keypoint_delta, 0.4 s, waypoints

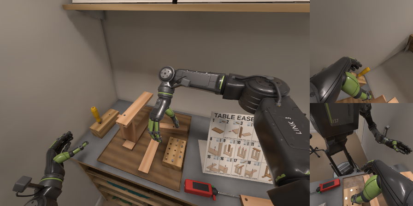R 53 394 320, 37 88 -30, -77 11 -63, 82, tips 15 -2 124, 21 95 126, 4 95 126, -13 96 122, -28 96 106. L -314 422 305, 45 0 89, 89 -1 -45, 83, tips 15 2 125, 21 -96 126, 4 -96 125, -12 -97 122, -28 -98 106. Base. Head -13 38. Camera 635, 0 61 79, 100 0 0

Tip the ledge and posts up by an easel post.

R442421563483514478436520552t500500500i500500500m500500500r500500500l500500500 L488491494504501498496501502t500501500i500500500m500500500r500500500l501500500 B500500500
